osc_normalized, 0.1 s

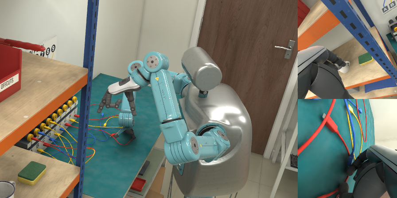R 327 -318 781, -53 -17 -83, 30 -95 0, 9, tips 18 29 106, 18 63 107, 6 43 74. L 475 301 1272, 0 0 -100, -100 0 0, 72, tips 15 12 123, 16 -105 124, 6 -44 74. Base. Camera 565 1471 1938, -14 -88 -46, -99 9 14

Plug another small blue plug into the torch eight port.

[-0.011, -0.025, 0.000, 0.000, 0.000, 0.000, 0.78, 0.000, 0.000, 0.000, -0.001, 0.006, 0.000, 0.000, 0.000, 0.000, 0.000, 0.000, 0.000, 0.000, 0.000, 0.000, -0.50, 0.000, 0.000, 0.000, 0.000, 0.000, 0.000, 0.000, 0.000, 0.000, 0.000, 0.000, 0.000]
